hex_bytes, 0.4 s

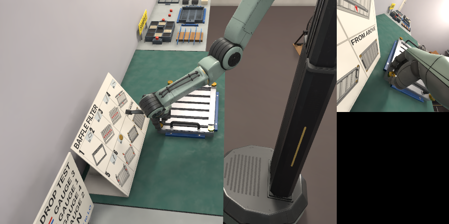R -96 927 932, 0 100 3, 23 -2 97, 14, tips 17 42 147, 32 73 149, 7 76 149, -13 52 68. Base. Camera 976, -4 67 74, 100 6 0

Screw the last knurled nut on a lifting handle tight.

800800800800800800FF47936BC89D8208968357FA8AD849800800800800800800
